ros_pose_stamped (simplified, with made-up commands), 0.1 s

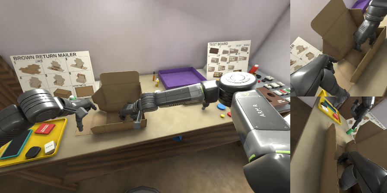R 485 -27 18, 15 -6 -99, 51 86 3, 49, tips 14 19 123, 23 83 125, 6 83 125, -10 40 65, -21 39 58. L 464 158 116, 1 3 -100, -91 41 0, 72, tips 15 12 123, 15 -106 124, 6 -44 75, -10 -40 66, -21 -39 60. Base. Camera 112 -18 541, 70 -18 -69, -23 -97 2
right_pose: {position: {x: 0.4847, y: -0.0269, z: 0.0176}, orientation: {x: 0.266, y: 0.961, z: -0.009, w: 0.079}}
right_gripper: {position: 0.0488}
right_thumb: {thumb_x: 0.0136, thumb_y: 0.0193, thumb_z: 0.1234}
right_index: {index_x: 0.0229, index_y: 0.0828, index_z: 0.1250}
right_middle: {middle_x: 0.0062, middle_y: 0.0834, middle_z: 0.1251}
right_ring: {ring_x: -0.0098, ring_y: 0.0400, ring_z: 0.0646}
right_little: {little_x: -0.0214, little_y: 0.0392, little_z: 0.0583}
left_pose: {position: {x: 0.4639, y: 0.1584, z: 0.1163}, orientation: {x: -0.545, y: 0.838, z: 0.009, w: 0.012}}
left_gripper: {position: 0.0715}
left_thumb: {thumb_x: 0.0152, thumb_y: 0.0117, thumb_z: 0.1227}
left_index: {index_x: 0.0154, index_y: -0.1057, index_z: 0.1237}
left_middle: {middle_x: 0.0059, middle_y: -0.0440, middle_z: 0.0747}
left_ring: {ring_x: -0.0099, ring_y: -0.0397, ring_z: 0.0664}
left_little: {little_x: -0.0211, little_y: -0.0392, little_z: 0.0599}
base: {forward: 0.0000, left: 0.0000, turn_left: 0.000}

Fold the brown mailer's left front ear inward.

right_pose: {position: {x: 0.4827, y: -0.0328, z: 0.0026}, orientation: {x: 0.268, y: 0.960, z: -0.022, w: 0.076}}
right_gripper: {position: 0.0575}
right_thumb: {thumb_x: 0.0147, thumb_y: 0.0103, thumb_z: 0.1244}
right_index: {index_x: 0.0232, index_y: 0.0831, index_z: 0.1256}
right_middle: {middle_x: 0.0061, middle_y: 0.0827, middle_z: 0.1249}
right_ring: {ring_x: -0.0099, ring_y: 0.0400, ring_z: 0.0647}
right_little: {little_x: -0.0211, little_y: 0.0392, little_z: 0.0584}
left_pose: {position: {x: 0.4848, y: 0.1487, z: 0.1177}, orientation: {x: -0.584, y: 0.811, z: 0.004, w: -0.001}}
left_gripper: {position: 0.0716}
left_thumb: {thumb_x: 0.0148, thumb_y: 0.0117, thumb_z: 0.1229}
left_index: {index_x: 0.0156, index_y: -0.1054, index_z: 0.1233}
left_middle: {middle_x: 0.0059, middle_y: -0.0440, middle_z: 0.0746}
left_ring: {ring_x: -0.0099, ring_y: -0.0396, ring_z: 0.0662}
left_little: {little_x: -0.0208, little_y: -0.0391, little_z: 0.0599}
base: {forward: 0.0001, left: 0.0000, turn_left: 0.000}
